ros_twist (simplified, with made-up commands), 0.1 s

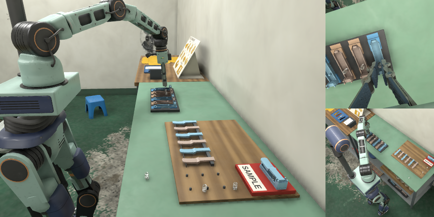R 476 539 63, 10 0 -100, 1 100 0, 11. Base. Camera 394 -793 435, 5 93 -38, 100 -5 0

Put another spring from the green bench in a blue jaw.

twist: {linear: {x: 0.002, y: 0.000, z: -0.015}, angular: {x: 0.00, y: 0.00, z: 0.00}}
gripper: {position: 0.008}
cmd_vel: {linear: {x: 0.000, y: 0.000}, angular: {z: 0.00}}
